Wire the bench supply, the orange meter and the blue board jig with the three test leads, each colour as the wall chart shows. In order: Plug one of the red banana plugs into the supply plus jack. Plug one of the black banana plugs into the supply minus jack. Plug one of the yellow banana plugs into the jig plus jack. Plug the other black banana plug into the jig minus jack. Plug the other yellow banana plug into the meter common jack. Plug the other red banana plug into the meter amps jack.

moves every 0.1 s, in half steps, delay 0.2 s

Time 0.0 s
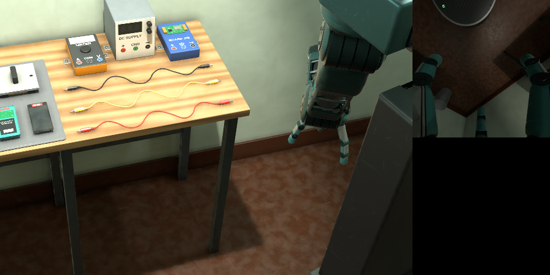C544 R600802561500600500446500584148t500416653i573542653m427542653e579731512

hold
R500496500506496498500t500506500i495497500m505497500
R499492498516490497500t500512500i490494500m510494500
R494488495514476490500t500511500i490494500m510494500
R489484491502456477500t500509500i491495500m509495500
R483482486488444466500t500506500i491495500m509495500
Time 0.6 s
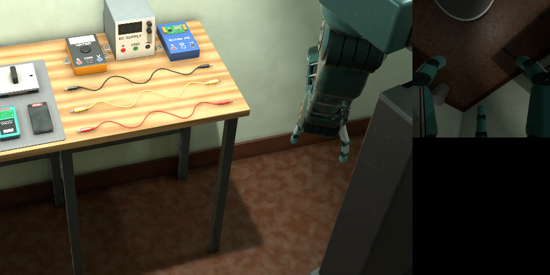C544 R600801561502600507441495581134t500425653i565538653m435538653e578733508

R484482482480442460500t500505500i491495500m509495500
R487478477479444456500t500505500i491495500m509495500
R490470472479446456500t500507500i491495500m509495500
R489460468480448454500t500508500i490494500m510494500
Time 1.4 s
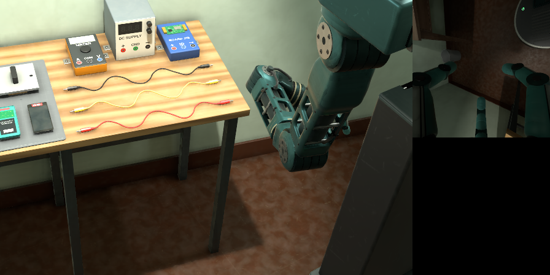C544 R596787551555583505417555511088t500443653i543525653m457525653e567740489

R492472473494474471500t500509500i489494500m511494500
R497488484497486484500t500512500i489494500m511494500
R500498494498494494500t500512500i489493500m511493500
Rt500513499i495497499m505497499
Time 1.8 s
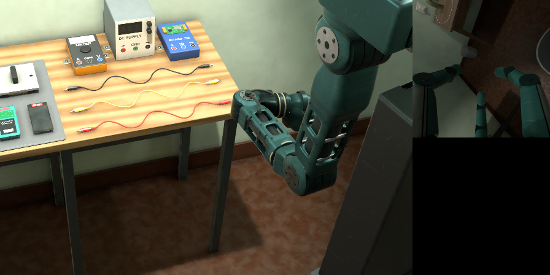C544 R594778544573567516435575487061t500454653i530517653m470517653e570741475

Rt500513499i494497499m506497499
Rt500513500
Rt500502500i496498499m504498499 B502500501
Rt500510496i483490493m517490493 B510500502
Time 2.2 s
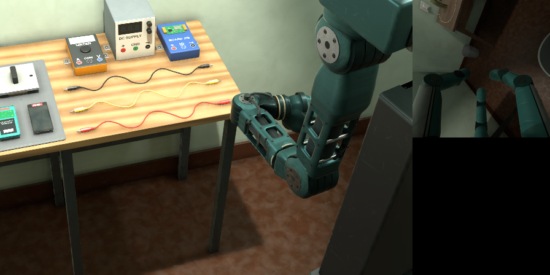C544 R594778543573566517436575486037t500470652i522513652m478513652e570742474

Rt500504500i499500501m501500501 B521500504
Rt500508498i494497497m506497497 B531500506
Rt500497502i507504503m493504503 B541500509
Rt500498501i505503502m495503502 B550501511
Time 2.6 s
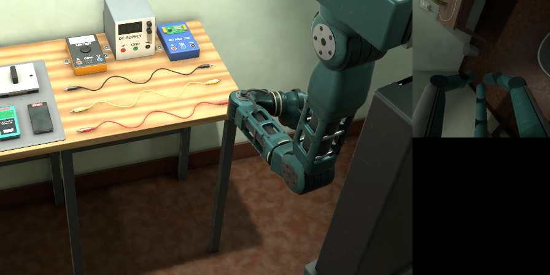C544 R591778547573566518436575486018t500479651i514508650m487508650e568742477

B556501512
B561501512
B565501512
B567501513
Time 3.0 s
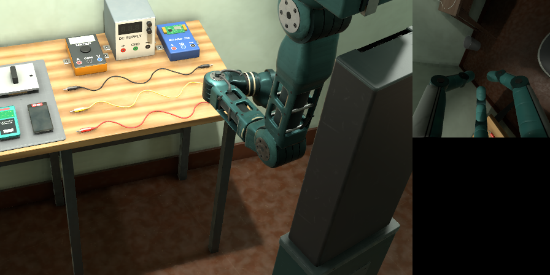C544 R575778567573566520436575483027t500477652i518511652m482511652e556742494

B567501513
B565501513
B561501512
B556501511
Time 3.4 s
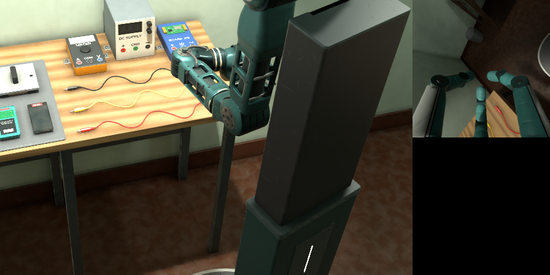C544 R554778591572566523437575480028t500477652i519511652m481511652e538742516

B548500510
R501498498 B539500507
B530500507
B520500505
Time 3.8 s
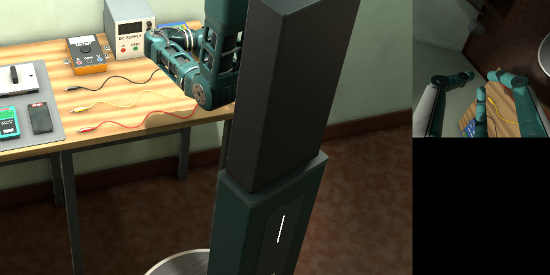C544 R536778609571566525438575478028t500477652i519511652m481511652e522742535

B510500502
hold
hold
hold
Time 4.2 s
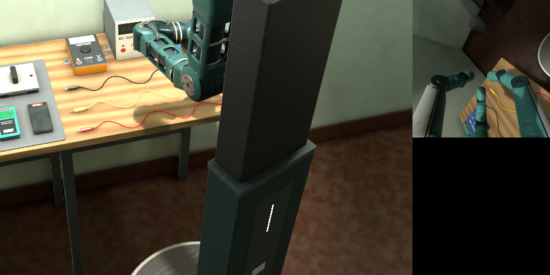C544 R530778615571566525438575478028t500477652i519511652m481511652e516742543

hold
hold
hold
R500506500
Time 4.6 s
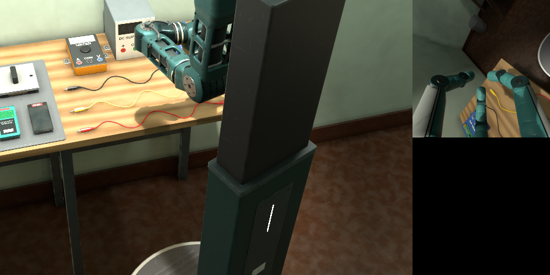C544 R531778615571566526438575478028t500477652i519511652m481511652e516742542

R501516498e500516500
R502530499e500534500
R500540500e500544500
R498550501e499544502
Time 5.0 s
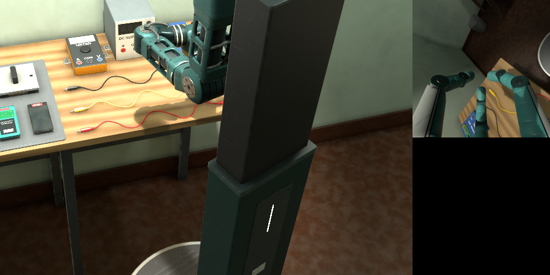C544 R531781614571566526438575478028t500477652i519511652m481511652e516743543

R498554501e499542502
R500546500e499540502
R500538500e500540500
R500536500e500542500
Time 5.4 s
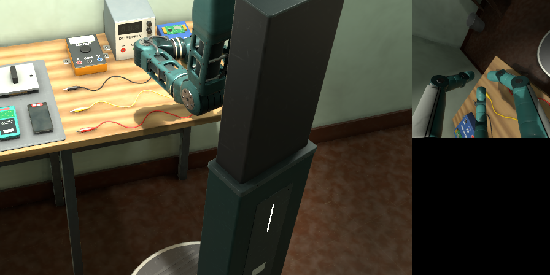C544 R531792615571566526438575478028t500477652i519511652m481511652e516752543

R500542500e500542500
R500542500e500542500
R500542500e500542500
R500540500e500542500
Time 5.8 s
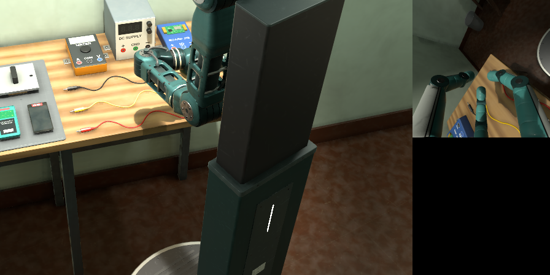C544 R531801615571566526438575478028t500477652i519511652m481511652e516761543

R502542499e500542500
R500540500e500542500
R500532500e501542498
R500518500e501532498
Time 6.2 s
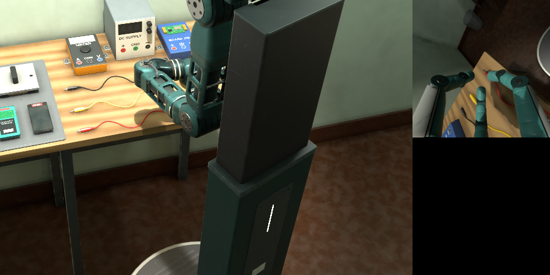C544 R531810615571566526438575478028t500477652i519511652m481511652e516770543

hold
R500502500
hold
hold
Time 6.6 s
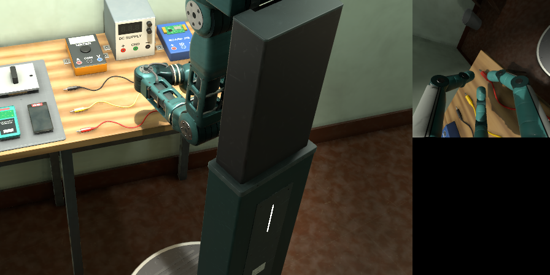C544 R531813615571566526438575478028t500477652i519511652m481511652e516777542

hold
R498510507500498500500
R496522516
R506530515500498500500
R516530512500496500500t500502500i498499500m502499500
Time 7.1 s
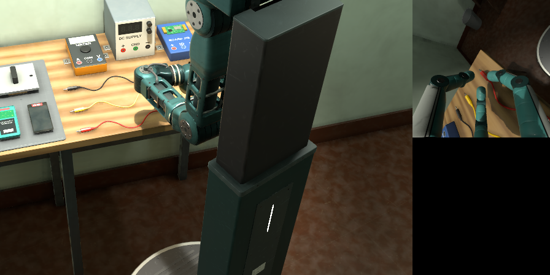C544 R531814615571566526438575477028t500477652i519511652m481511652e516776543

R523528508i497498499m503498499
R523524508t500508497i489494495m511494495
R516518504t500504500i497498500m503498500
R505512503t500505499i494497498m506497498
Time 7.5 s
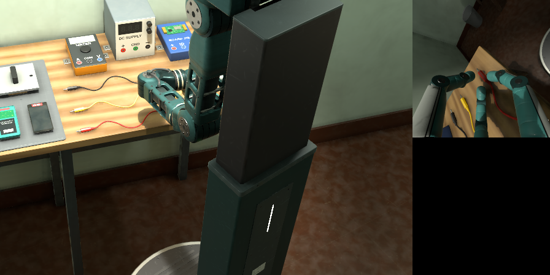C544 R534820618570566527439575476025t500479652i518510652m482510652e515776544

R500508500t500512494i486492491m514492491
Rt500519489i477487483m523487483
Rt500512493i482490488m518490488
Rt500501500i486492492m514492492
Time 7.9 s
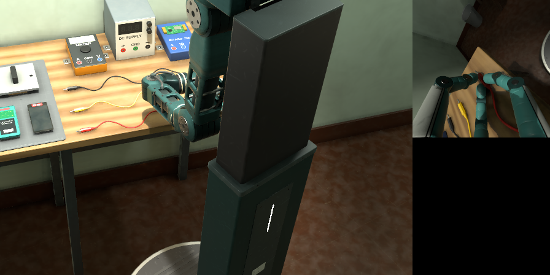C544 R536823619570566527439575476009t500487650i511506650m489506650e515776545

Ri485491491m515492491
Rt500508495i474485480m526485480
Rt500510492i473484477m527484477
Rm527484478
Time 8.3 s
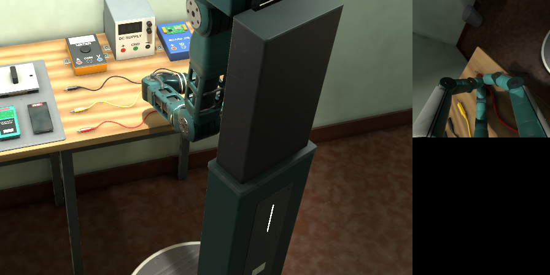C544 R536823619570566528439575476003t500496645i511506649m490506649e515776545

Rt500507495
Ri473485478
hold
hold
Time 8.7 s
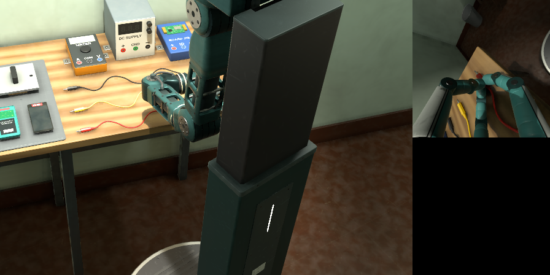C544 R536823619570566528439575476000t500499643i510506649m490506649e515776545

R494478508498494499500
R483458520494484495500
R455462546486462489500
R428482567480442483500
R411492574479434479500
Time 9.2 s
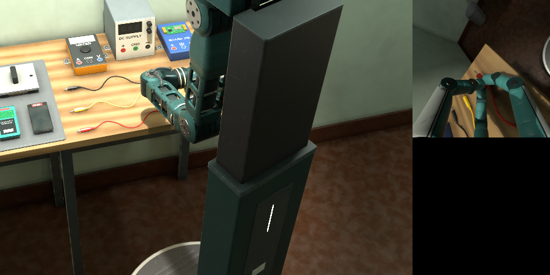C544 R533818622569565532443576468000t500499643i510506649m490506649e516776544

R404494570478432475500
R396494559481434472500
R394496550483434472500
R390498543485436471500
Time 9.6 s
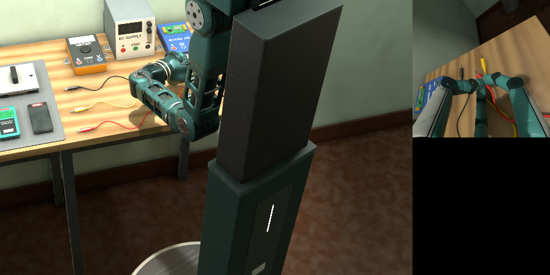C544 R513815638560561552480575436000t500499643i510506649m490506649e514776545

R387498533489438470500
R384500523491438469500
R382500518493438469500
R382502509495440468500
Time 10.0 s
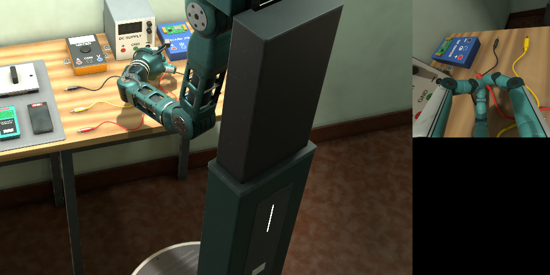C544 R489814646545555571528567431000t500499643i510506649m490506649e511776547

R387504506495444470500
R418502518496462480500
R455500530500480492500
R481502522499492498500
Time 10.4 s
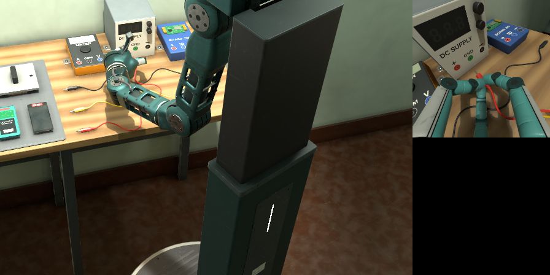C544 R464815649525549583567553449000t500499643i510506649m490506649e508775549

hold
R500500500
hold
hold
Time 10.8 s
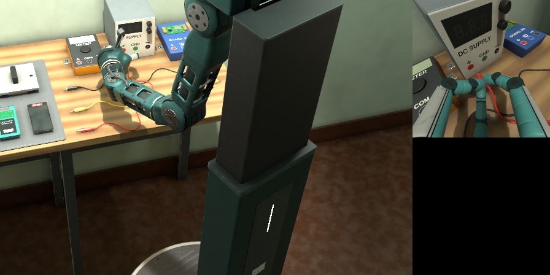C544 R460815653521549584571552452000t500499643i510506649m490506649e505775552

R497500505
R496502509
R497502511
R497502511
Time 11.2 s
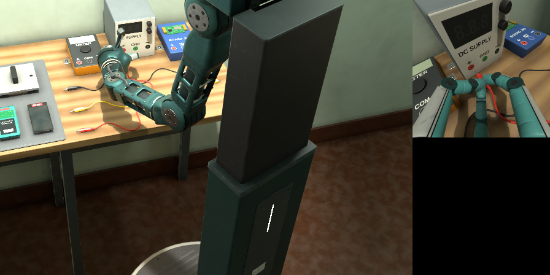C544 R460815653521549584571552452000t500499643i510506649m490506649e505775552

R496502509
R496500509
R496498509
R496500509
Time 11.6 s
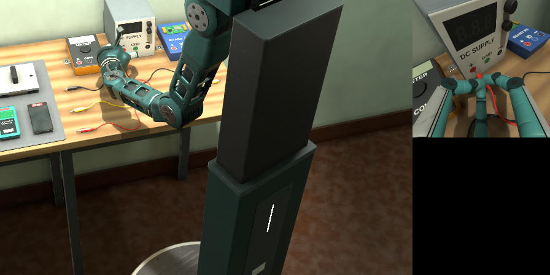C544 R459815655521549584571552452000t500499643i510506649m490506649e503774554

R496500507
R496500509
hold
hold
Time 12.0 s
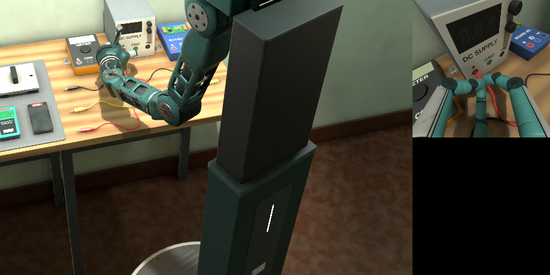C544 R458815657521549584571552452000t500499643i510506649m490506649e502773556

R500500500
hold
hold
hold
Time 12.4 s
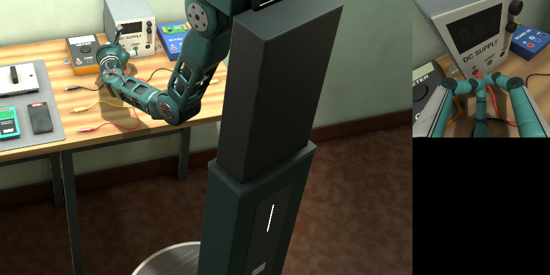C544 R458815657521549584571552452000t500499643i510506649m490506649e502773556

hold
hold
R497498511
R495498518
R494498521
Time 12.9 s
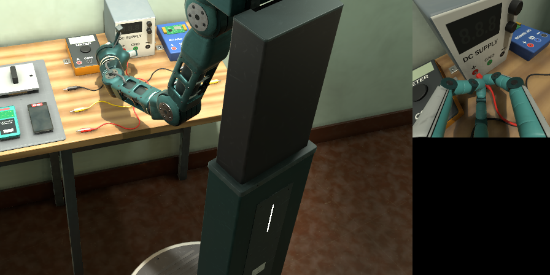C544 R458815657521549584571552452000t500499643i510506649m490506649e502773556

R493498519
R494498521
R494498523
R495500518
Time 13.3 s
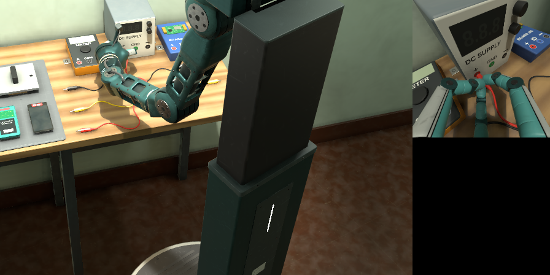C544 R458815659522549584571551452000t500499643i510506649m490506649e500773558

Rm526485479
hold
hold
R496500509t500504498i476486482m524486482
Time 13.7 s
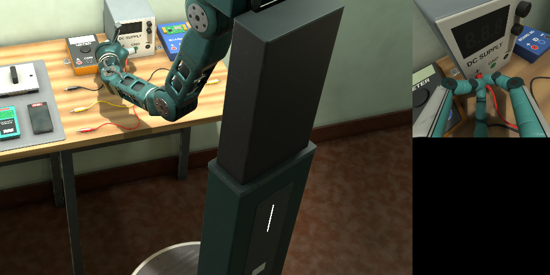C544 R457815660522550584571551451000t500499643i510506649m490506649e500772559

R500500506t500494504i488493493m512493493
R501500504t500483508i503502501m496502501
R502500499t500480509i509505504m490505504
R504500499i510506504m489506504
R503502497t500492503i510506504m491505504
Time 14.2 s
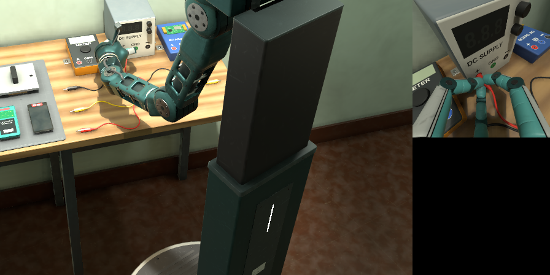C544 R457815660521549584571552452004t500493646i511506649m490506649e500772558

Rt500492503i504502501m497502501
R501500502t500492503i500500499m501500500
Rt500491502i498499499
Rt500491503
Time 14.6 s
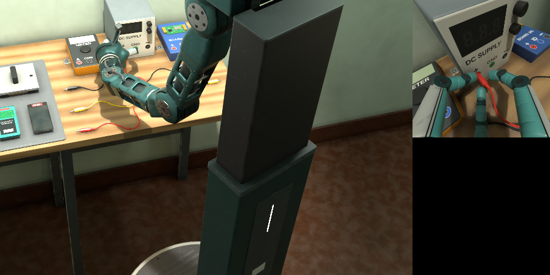C544 R458815659521549584571552452027t500482651i521512653m479512653e501773557

R498496501t500490503
R496488485497502505500
R493480469493506512500t500490503
R495478460486512529500
R496480459478518546500t500503499
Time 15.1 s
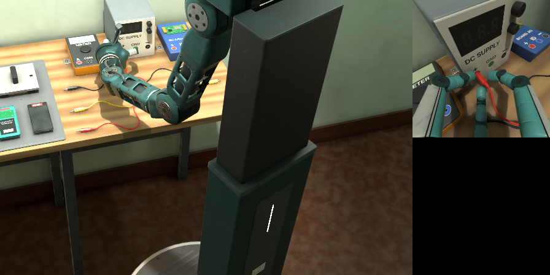C544 R457814657521550584570552451029t500476653i519511652m481511653e502773556

R495484470473522556500t500506498
R497488482470526561500
R497492488471530565500t500503499
R495496491472532567500
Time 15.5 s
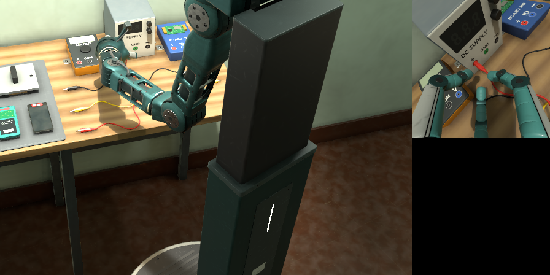C544 R456811649512567573545561435030t500474653i519511652m481511653e505775551

R497496490472532567500t500501500
R496496493472534567500
R496498493471538565500
R496498493472540567500
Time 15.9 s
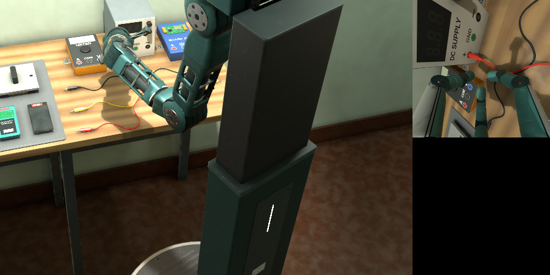C544 R455810646488582556498556417028t500477652i519511652m481511653e506775552

R494500493472540567500
R494502493473542564500
R493500492473546564500
R493500490472548567500
